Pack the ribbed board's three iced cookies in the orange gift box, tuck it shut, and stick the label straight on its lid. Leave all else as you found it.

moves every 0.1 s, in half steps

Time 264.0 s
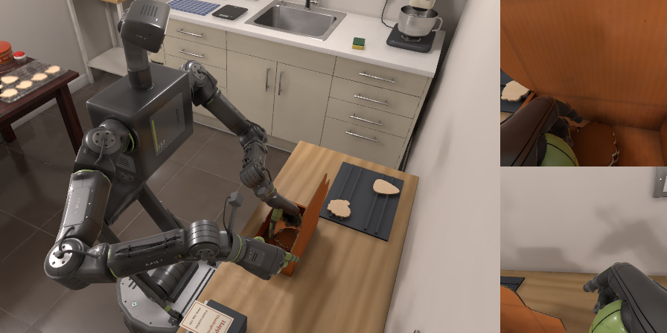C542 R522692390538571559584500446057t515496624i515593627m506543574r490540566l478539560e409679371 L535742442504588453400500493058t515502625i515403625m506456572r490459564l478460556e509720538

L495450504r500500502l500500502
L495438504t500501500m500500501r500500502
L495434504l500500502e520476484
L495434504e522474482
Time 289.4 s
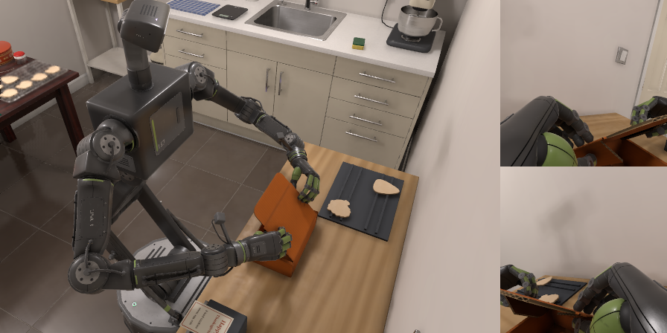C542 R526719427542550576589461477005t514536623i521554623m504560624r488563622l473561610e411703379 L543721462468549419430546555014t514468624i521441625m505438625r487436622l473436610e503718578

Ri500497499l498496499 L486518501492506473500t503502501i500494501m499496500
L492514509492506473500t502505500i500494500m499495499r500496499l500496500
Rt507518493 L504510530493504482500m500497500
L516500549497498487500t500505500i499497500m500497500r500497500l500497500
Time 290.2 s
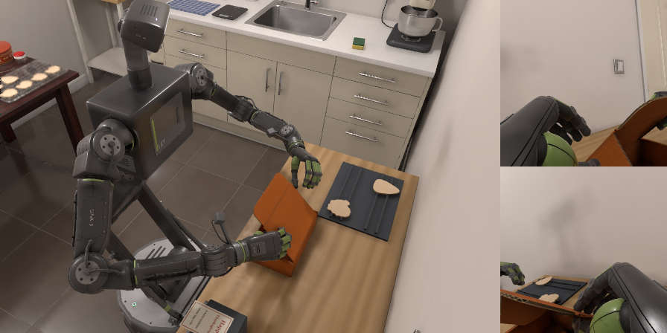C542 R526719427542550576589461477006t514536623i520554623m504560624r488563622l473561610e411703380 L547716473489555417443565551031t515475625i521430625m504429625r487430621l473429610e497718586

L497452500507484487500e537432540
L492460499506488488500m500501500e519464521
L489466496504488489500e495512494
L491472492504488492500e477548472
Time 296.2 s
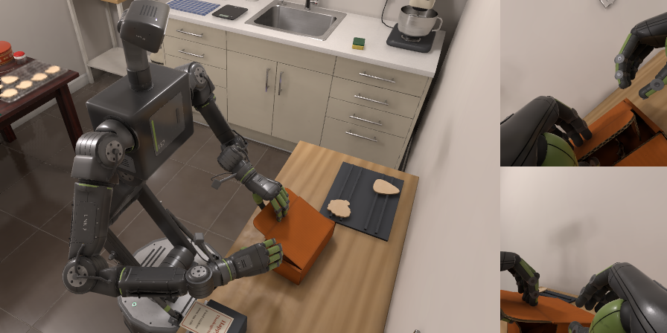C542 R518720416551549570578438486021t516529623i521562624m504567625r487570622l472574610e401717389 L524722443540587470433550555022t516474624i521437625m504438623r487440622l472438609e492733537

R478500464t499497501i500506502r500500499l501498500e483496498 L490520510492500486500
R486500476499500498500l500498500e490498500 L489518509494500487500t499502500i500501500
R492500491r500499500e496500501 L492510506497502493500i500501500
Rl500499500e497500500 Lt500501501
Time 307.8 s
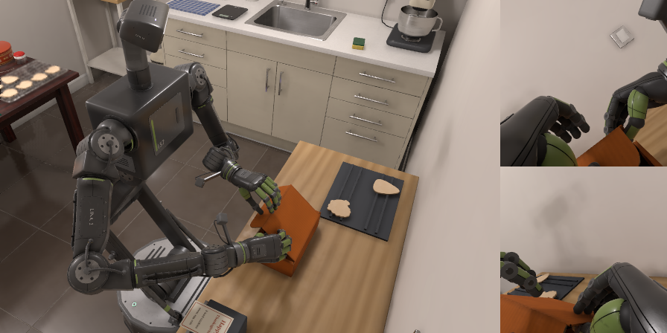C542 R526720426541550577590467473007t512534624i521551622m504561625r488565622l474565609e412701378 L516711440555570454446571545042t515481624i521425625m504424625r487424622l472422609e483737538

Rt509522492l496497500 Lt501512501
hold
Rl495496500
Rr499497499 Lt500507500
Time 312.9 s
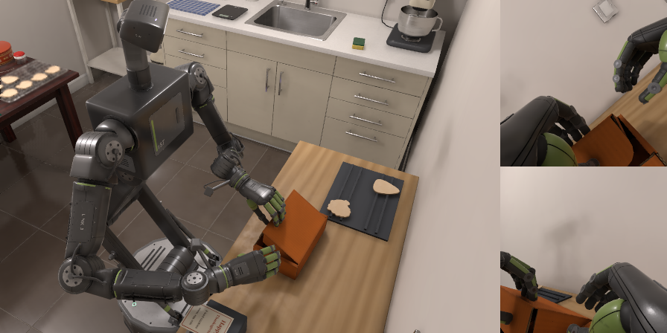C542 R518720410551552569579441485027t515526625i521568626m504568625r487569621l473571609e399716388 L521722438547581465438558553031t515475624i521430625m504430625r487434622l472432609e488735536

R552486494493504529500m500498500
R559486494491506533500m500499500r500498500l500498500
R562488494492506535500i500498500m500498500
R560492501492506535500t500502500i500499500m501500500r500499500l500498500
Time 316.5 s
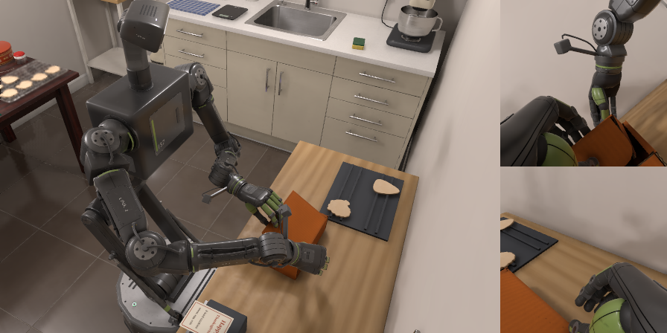C542 R550731417511583554598499480017t516531625i521563625m504564625r487565621l473567609e445690385 L522724437557570458448571547026t515474624i521433625m504433624r487436622l472434609e485737541

L497524505492500483500
L497520505492500486500
Rt494489500 L498512504499502498500t501494499
L501504504509504511500t501496499
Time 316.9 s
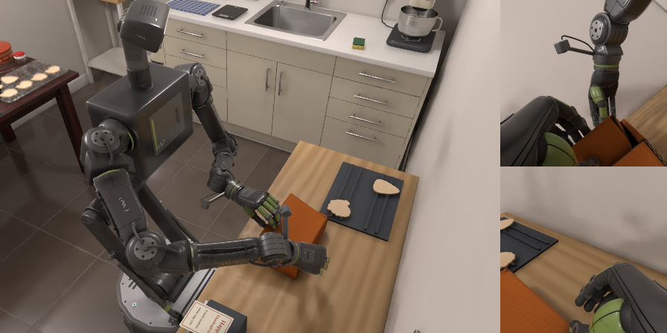C542 R550731417511583554598499480018t515530624i521563625m504564625r487565621l473567609e445690385 L520728438561565455452575545026t515473624i521432625m504433624r487436622l472434609e482739545

R494514505 L504496505514506517500t500499500i500501500
R493510503498500501500t494487501i500503500m500502500r500502500l500502500 L502496506516506523500t500501500i500499500m500499500r500499500l500499500
R488496497 L501496507516506523500t499502500i500497500m500497500r500497500l500496500e533484486
R483478488t493483501i500505500m500505500r500505500l499504500 L499496506516506523500t499499500i500500499m500499500r500499500l500499500
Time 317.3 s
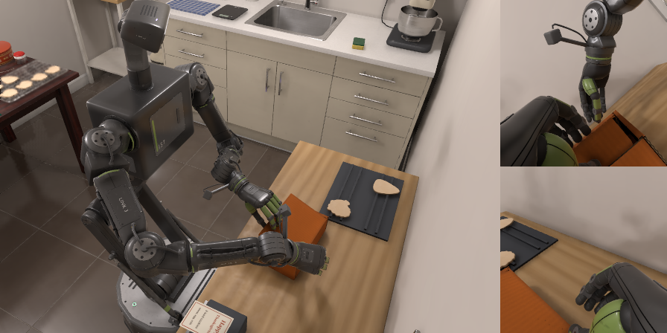C542 R549730416511584553598500480027t513524624i521566625m504566625r487567621l473569609e445690384 L520728439547579461444561555032t516477624i522429625m504431624r487434622l472432609e487737543

R468460479495502497500t495486501 L499494506517506525500t499500500i500499500m500498500r500497500l500498500
R453448471491506492500t500496500 L497494505516506523500t499505500i500495500m500494500r500492500l500492500
R440456466487508490500t505507500l500501500 L493500508513506520500t500508500i500491501m500491501r500489500l500488500
R428466465486508488500t505510499 L492508509512506518500t500506500i499493501r500491500l500491500
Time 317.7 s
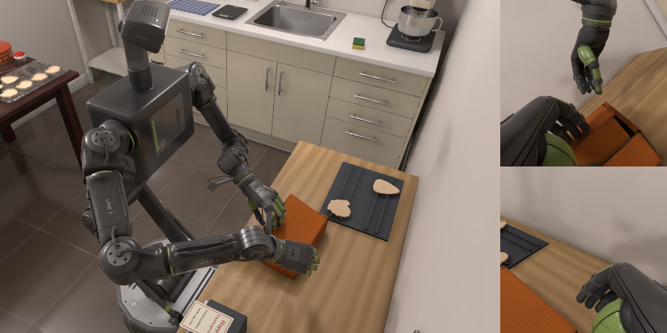C542 R538722409518587546597492476036t512518625i521569625m504570625r487570621l472572609e433686377 L519728440531590468438544564044t515482624i522422625m504423625r487425622l472422609e492734539

R425476468483508488500 L492520509509504511500t500505500i499492500m500494501r500493500l500494500
R427476466483510488500t502504500 L491528508
R428478468483510488500 L492532506i500497500
R427478466483510488500 L495532507i500503500
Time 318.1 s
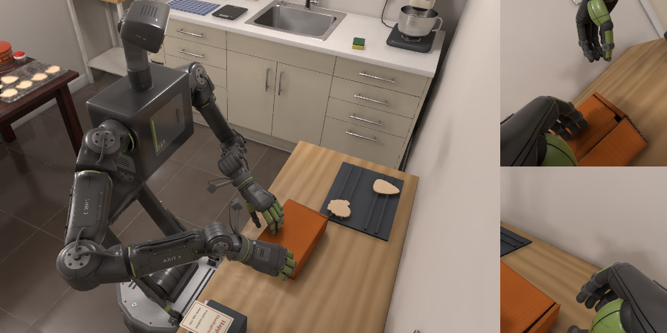C542 R522717400530590532593480470030t515524624i521569625m504570625r487570621l472572609e414682372 L517734441528591471437541566053t515485624i521417625m504418626r487420622l472419609e491734541

R427478466483510488500 L497526505m501501500
R428482468483510488500 L498520504
R428486471483510488500 L498510504m501503499
R426490472483510488500 L498506504i500501500
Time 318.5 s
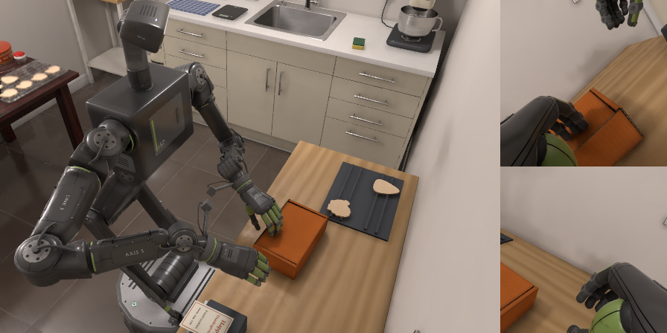C542 R507714392541590517588466466030t515524625i521569625m504570625r487570621l472572609e394677371 L517737442529591470437542566053t515485624i521419625m504416625r487420622l472419609e489735543

R425496473483510488500 L498490501m500505500
R426500475482510487500 L503470503t500498500i500504500r500502500l501502500e518488488
R427504479482510487500 L519444511502502506500m500505500
R427508482483510488500 L539430520503504510500t500496500m499500500r500505500l500504500
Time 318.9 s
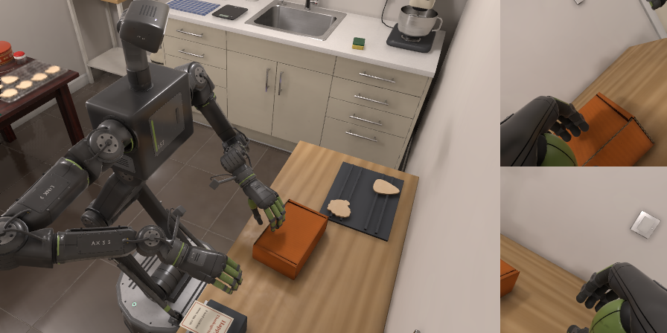C542 R491714386551586502581453465030t515524625i521569625m504570625r487570621l472572609e376667375 L520729443525592471437538567047t515484624i521423625m504422625r487422622l473420609e493733541

R428514484481510489500 L561442531505508519500t501489499i500505500m500502500r500505500l500504500
R429516485480512488500 L581460540507512525500t500491500i500510500m500510500r500506500l500509500
R430516487482512487500 L592472544508512527500t500496500i500510500m500512500r500506500l500504500
R429516485482510487500e463476524 L593476546508512527500t500493500i500509500m500512500r500511500l500509500
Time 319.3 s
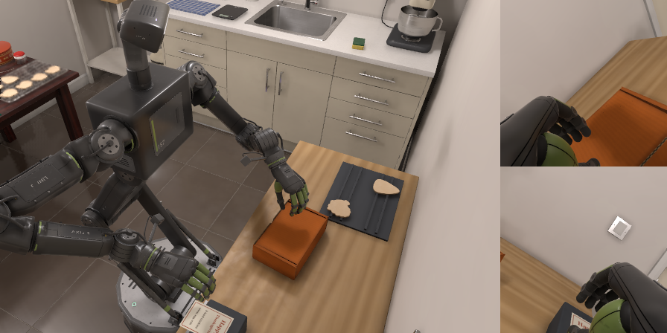C542 R477718382557581487574443465030t515524625i521569625m504570625r487570621l472572609e366657380 L535722450509596475437525573030t515475624i521431625m504430625r487429622l472428609e506724544

R429516485482508487500 L590478545507514528500t500492500m500505500r500506500l500505500
R432518485483510488500 L589478544506514526500t500497500i500505500m500505500r500506500l500505500
R440526486484510490500 L584478540506512523500t500497500i500505500m500505500r500506500l500506500
R455534485486508488500 L577480538506510523500t500497500i500505500m500505500
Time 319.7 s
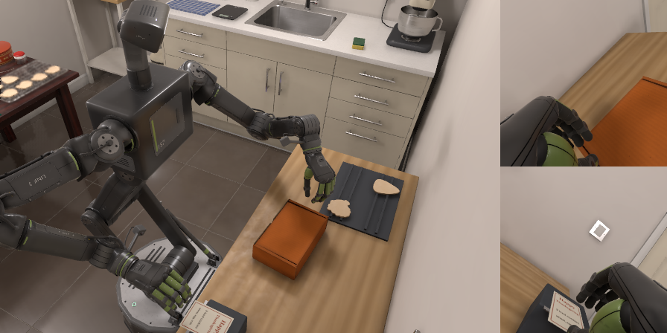C542 R461723377563572471564430468030t515524625i521569625m504570625r487570621l472572609e361654383 L556717461485597482442506581015t515469624i521439625m504439625r487439622l472436610e516713546

R480536488491504492500 L558486530505508516500i500505500m500505500r500506500l500506500
R501532492 L538490521503504510500t500496500i500505500m500505500r500506500l500506500
R506518498498500501500 L516494510t500496500i500506500m500505500r500506500l500506500
L502496506501500502500t500496500i500506500m500505500r500506499l500506500
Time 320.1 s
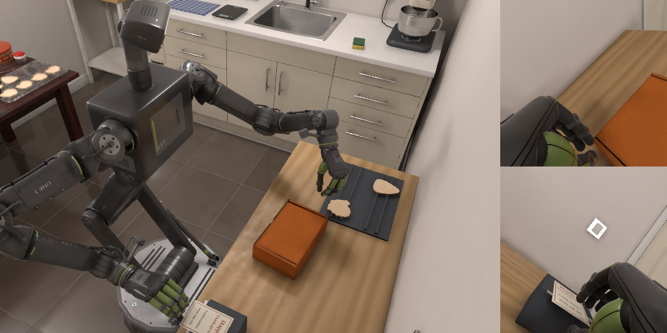C542 R461729375565569469562428469030t515524625i521569625m504570625r487570621l472572609e365659381 L563716464477596484444500583006t516465624i521445626m504444625r487445622l472443610e521706545

Lt499495500i500505500m500505500l501505500
R498496501 Lt499495500
R500498500t500501500i500501500r500499500l500499500 Lt500495500
R509502498t500506499i500498500m500499500 Lt500497499i500503499m500501499
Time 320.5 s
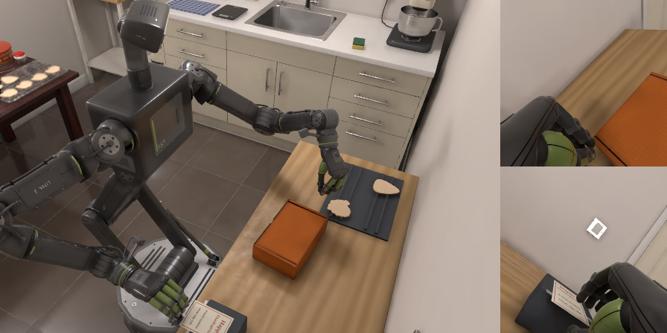C542 R461729375565570468562428469029t515525625i521569625m504570625r487570621l472571609e365659381 L563716464477596485444500583000t515460625i521448626m504449625r487449621l473447610e521706545

R516504495t500503500i500497500m500497500r500497500l500497500 Lt501492497i500505498m500503499
R522508492t500504499i500499500m500499500l500498500 Lt501491497i500506498
R523510494t500500501i500498500m500497500r500497500l500498500 Lt501496499i500503499m500501500
R521508494t500503499m500499500
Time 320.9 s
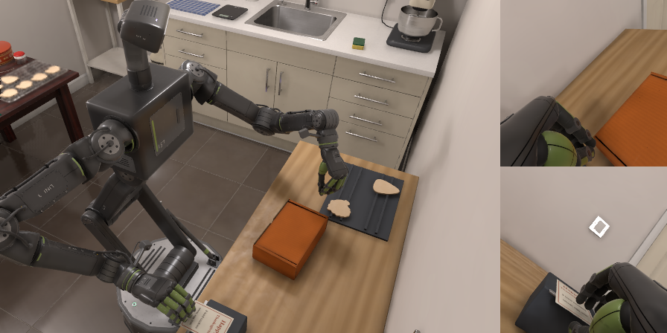C542 R466732373565570469562428469023t515529624i521567625m504567625r487566621l473569609e368662379 L563716464477596485444500583000t515459624i522449626m504450625r487449621l473448610e521706544

R516504495t500499500m500498500l500499500
R509500498 L500498503i499503499
hold
R500498503
Rt500504500i500496500m500496500r500496500l500495500
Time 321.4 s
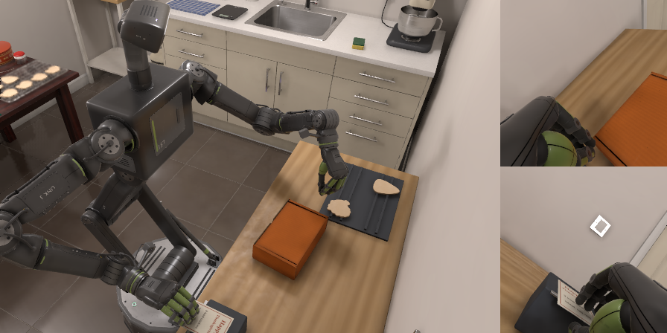C542 R468732372565570468562428469022t515528624i521566625m504566625r487566621l473568609e369664378 L563716464477596485444500583000t515459624i521449626m504450625r487449621l473448610e521706544

hold
Ri500496500m500495500r500496500l500494500
Rt500503500i500496500m500495500r500496500l500494500
Rt500503500i500496500m500495500r500496500l500494500
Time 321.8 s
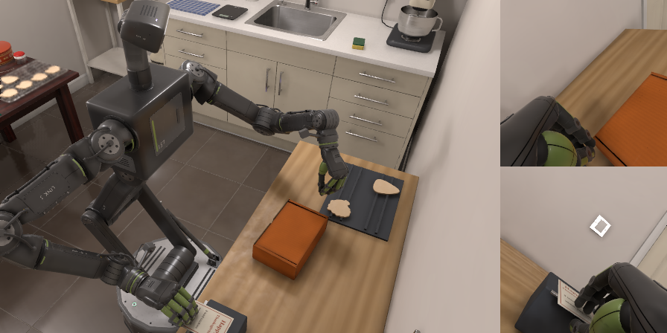C542 R468732372565570468562428469013t515532624i521561625m504560625r487561621l473561610e369664378 L563716464477596485444500583000t515459624i521449626m504450625r487449621l473448610e521706544

Rt500503500i500496500m500495500r500496500l500494500
Rt500503500i500495500m500498500r500496500l500494500
Rt500504500i500495500m500501500r500496500
Rt500505500i500495500r500496500
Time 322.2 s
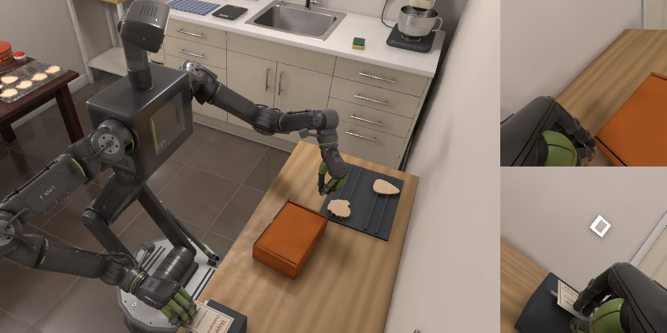C542 R468732372565569468562428469007t515535624i521556626m504558626r487556621l472554610e369664378 L563716464477596485444500583000t515459624i521449626m504450625r487449621l473448610e521706544

Rt500503499i500498499m500498499r500495500
Rt500508497i500496498m500496499
Rt501513495i499493497m500495498
Rt501513495i499493497
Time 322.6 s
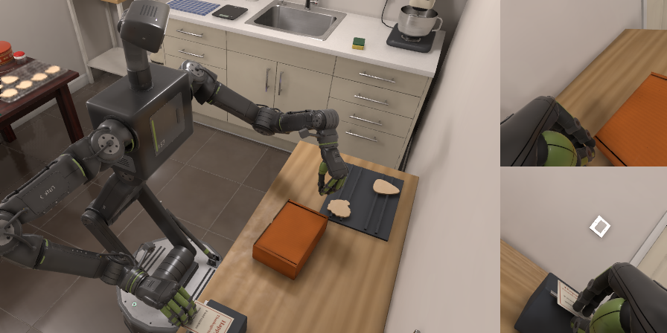C542 R468732372565569468562428469004t515536624i521555625m504557625r487552622l473553610e369664378 L563716464477596485444500583000t515459624i521449626m504450625r487449621l473448610e521706544

Rt501513495i499493497m500495498r501498499l500499500
Rt501512496 Lt500497499i500503499
hold
hold
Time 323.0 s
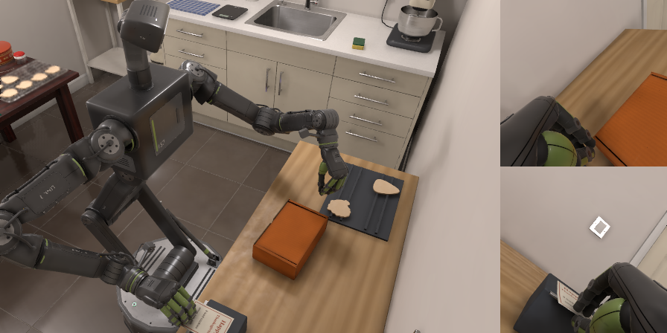C542 R468732372565569468562428470002t515538623i520554625m504556625r488552621l473552610e369664378 L563716464477596485444500583000t515459624i521449626m504450625r487449621l473448610e521706544

R498500501r500498499
R495486504 Lt501496499
R491468505
R486450508500502500500
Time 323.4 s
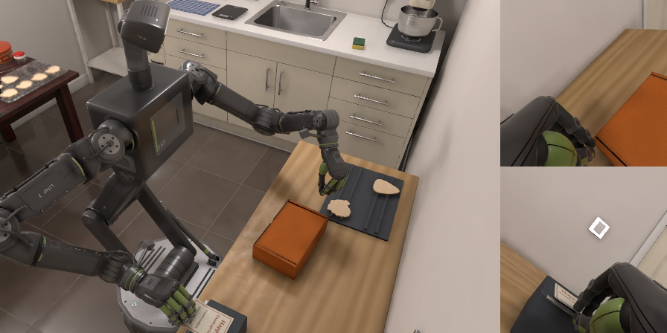C542 R468729372565569468562428469000t515541623i520554625m504554624r488552621l473552610e367662379 L563716464477596485444499583000t515459624i521449626m504450625r487449621l473448610e521706544

R484434513497502497500t501507498i500493498m500497499r500499500 Lt501497499
R488422514498502494500t501506498
R498418517497502493500
R534438526497502493500t501507498i500493497m501497499l500499500
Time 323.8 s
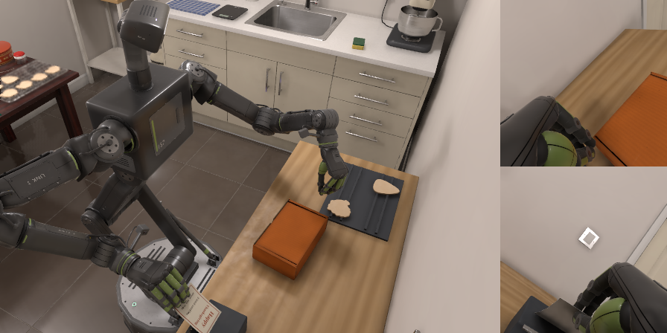C542 R465713375566567466559425470000t516542623i521553625m504554624r488551621l473552610e360653384 L563716464477596485444500583000t515459624i521449626m504450625r487449621l473448610e521706544

R570464536495504491500r500499500
R589488541495504491500 Lt501496499
R595498542494504492500
R595500544494502492500
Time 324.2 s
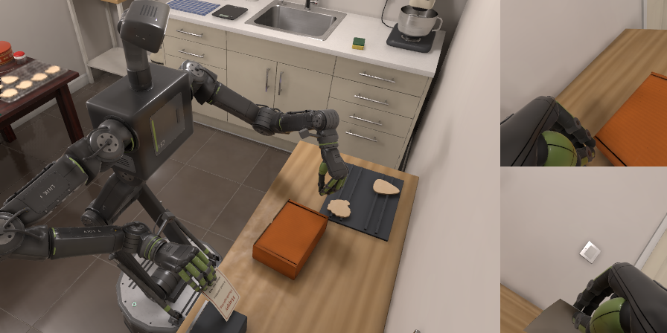C542 R481709381569562462554421470000t516541623i522552625m505554625r488550621l473551610e375668376 L563716464477596485444500583000t515459624i521449626m504450625r487449621l473448610e521706544

R591498553497502493500
R586498562497504493500e618576484 Lt500497499
R578500568494504492500e621572498
R573502578494502492500e622572515
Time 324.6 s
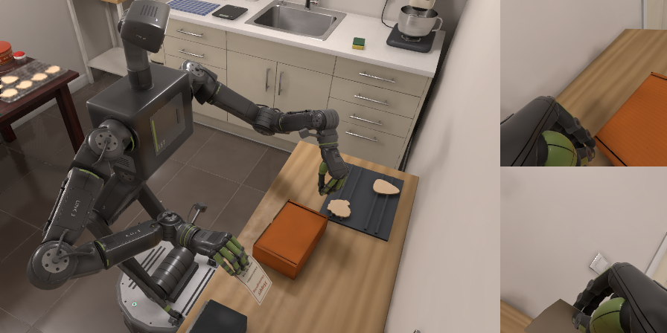C542 R503709394572556458549417472000t516541623i522552625m505554625r488550621l473551610e400685372 L563716464477596485444500583000t515459624i521449626m504450625r487449621l473448610e521706545

R568504584497502493500e617570527
R559502589497504493500e613566538
R552504594497504493500e608562549
R549504596497502493500t500508497m500496498r500499500e600556558
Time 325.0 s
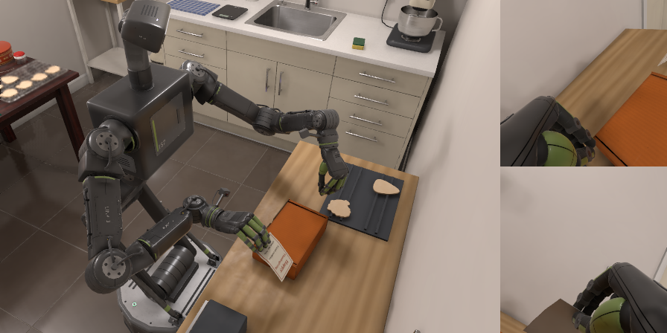C542 R515710410573551455544414473000t516541623i522552625m505554625r488550621l473551610e424700380 L563716464477596485444500583000t515459624i521449626m504450625r487449621l473448610e521706545

R549504596497502493500e594550566
R548504595495502494500e589542572
R548504592495502494500e581536576
R541508580498500494500e564528570
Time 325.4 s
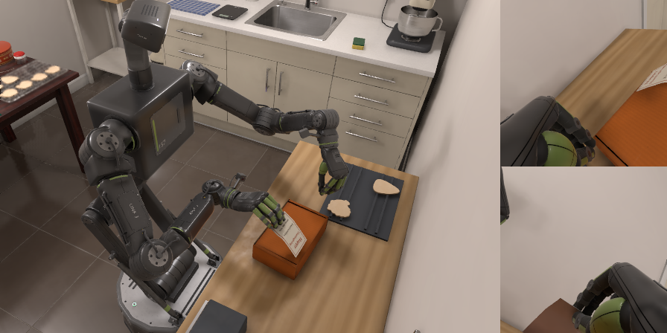C542 R526711431575546452539411475000t516542623i522552625m505553625r488549621l473551610e444710396 L563716464477596485444500583000t515459624i521449626m504450625r487449621l473448610e521706545

R534512568499500496500e550520562
R524512550
R516510536
R507506518
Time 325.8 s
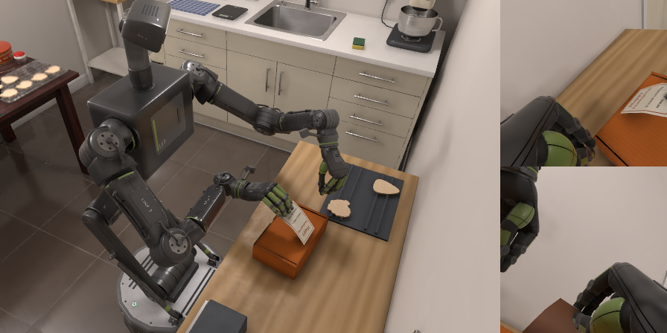C542 R534714444575544451537410476000t516542623i522552625m505553625r488549621l473551610e452713407 L563716464477596485444500583000t515459624i521449626m504450625r487449621l473448610e521706545

hold
hold
hold
hold
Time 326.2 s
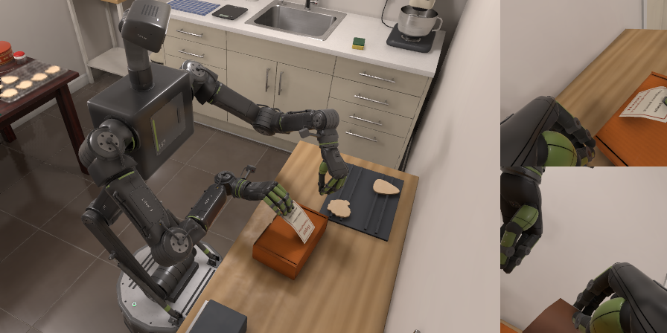C542 R535714446575544451537410476000t516542623i522552625m505553625r488549621l473551610e452714408 L563716464477596485444500583000t515459624i521449626m504450625r487449621l473448610e521706545

hold
R496496495
hold
hold
hold
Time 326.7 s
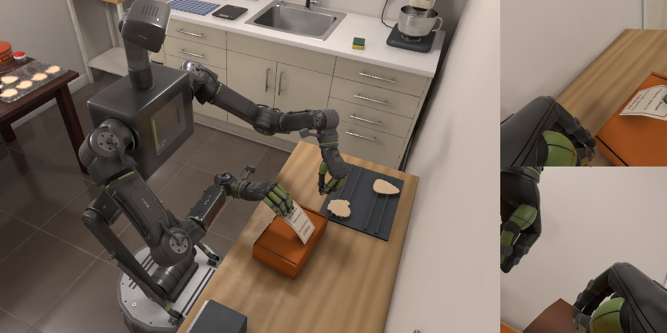C542 R534714445576544451537410476000t516542623i522552625m505553625r488549621l473551610e452714407 L563716464477596485444500583000t515459624i521449626m504450625r487449621l473448610e521706545

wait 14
Rt500507498m500495498r500499500
hold
hold
hold
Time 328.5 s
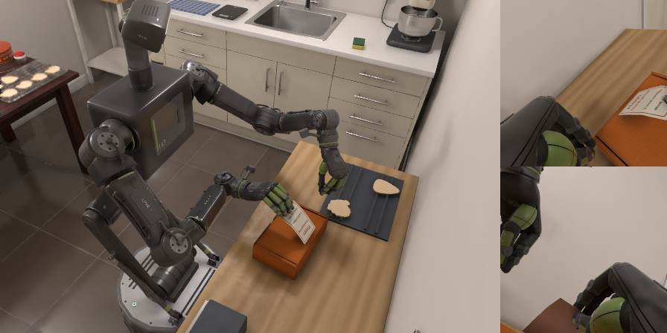C542 R534714445576544451537410476000t516541623i522552625m504552625r488548621l473551610e452714407 L563716464477596485444500583000t515459624i521449626m504450625r487449621l473448610e521706545

Rt500508497i499492497r500499500l500499500
hold
hold
hold
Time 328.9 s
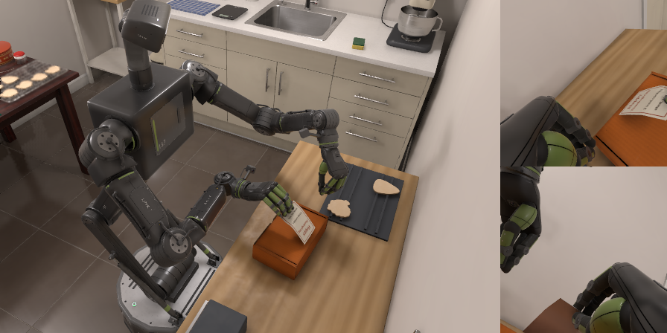C542 R534714445576544451537410476000t516541623i522552625m504552625r488547621l473550610e452714407 L563716464477596485444500583000t515459624i521449626m504450625r487449621l473448610e521706545

hold
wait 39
R497500500 L496498498
R496510501 L489502486
R491520502500502500500 L478508469500502497500
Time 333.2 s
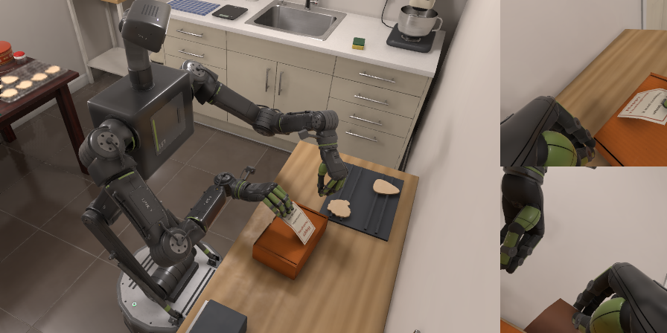C542 R534716445575544451537410476000t516541623i522552625m504552625r488547621l473550610e452714407 L562716462477596485445500583000t515459624i521449626m504450625r487449621l473448610e521706544

R488524502 L467512452502502496500
R488526504 L462514443502502496500
R485528507 L458516439502502496500
R483528508 L456518438502502496500
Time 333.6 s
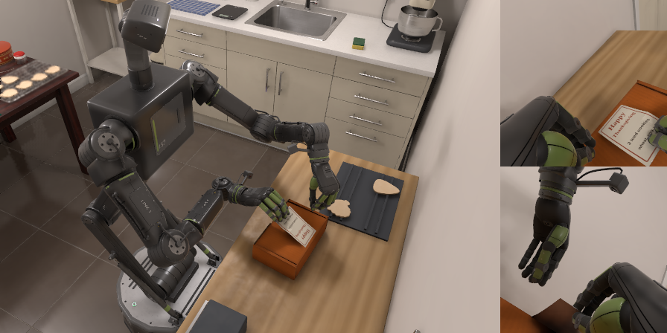C542 R532722447575544451536410476000t516541623i522552625m504552625r488547621l473550610e450717409 L554720450480597487446500584000t515459624i521449626m504450625r487449621l473448610e519708537

R485526507e480526513 L459518443502500496500
R489528506 L464518449502500496500e496498473
R491526505 L472518459e503490485
R493520503 L479520468502500499500e500494487
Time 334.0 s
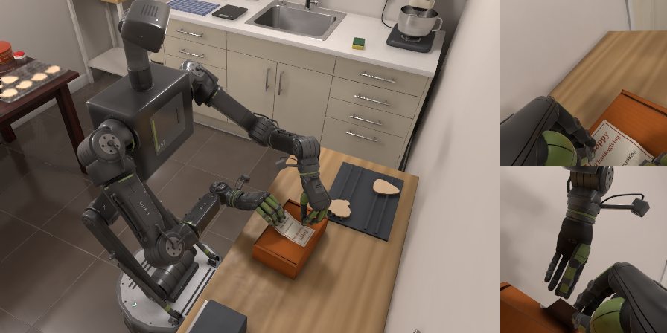C542 R530728448575544451536410476000t516541623i522552625m504552625r488547621l473550610e446721411 L547724440482598488446500584000t515459624i521449626m504450625r487449621l473448610e517708531

R497512503 L484524477
L486524483
Rm500495497r500498499 L487524487
L491522489
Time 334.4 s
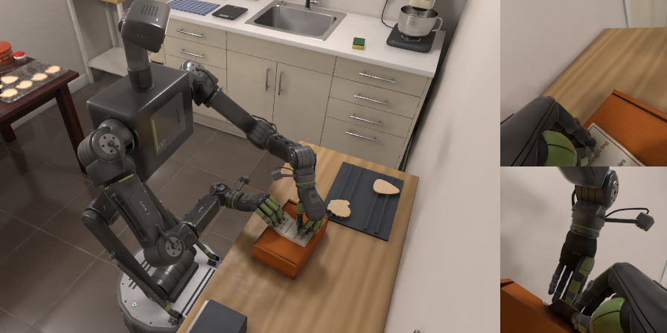C542 R529730448575544451536410476000t516541623i522552625m504552624r487548621l473550610e446722412 L544730436482598489446500584000t515459624i521449626m504450625r487449621l473448610e516710529

L492522491
L494516492
L492514496500502500500t501496499r500499501
hold
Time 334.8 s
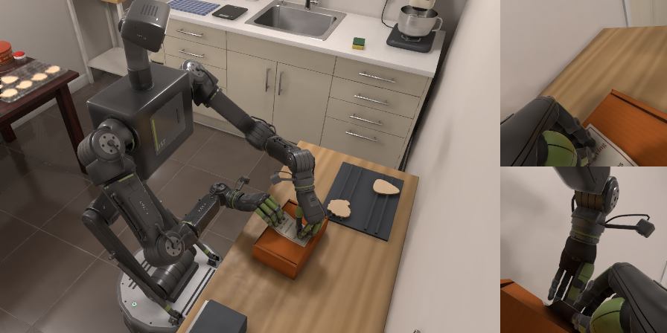C542 R530729448575544451536410476000t516541623i521552625m504552624r487547621l473550610e446722412 L544732434483598488447501585000t515459624i521449626m504453623r488452620l473448610e515711528

Lt501493497i499505498m500499501
L493510501501500502500t502485494i499509496m500501500
Lt502479491i499512495m500502499
hold
